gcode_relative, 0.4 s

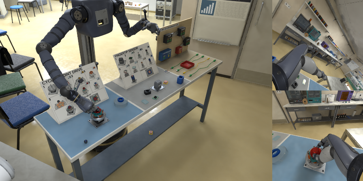R 492 -467 112, 11 60 -80, 99 -16 2, 11, tips 15 29 124, 15 65 126, 7 45 63, -10 43 56, -22 42 50. L 461 166 465, 35 -93 -7, -94 -35 -6, 96, tips 15 12 123, 21 -106 124, 4 -106 125, -13 -107 122, -28 -104 102. Base. Camera 1333 -1154 963, -50 66 -56, 79 61 1

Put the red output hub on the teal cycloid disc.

T1 G91 G1 X-0.2 Y0.2 Z-9.1 A0.0 B0.0 C0.0 S0.0
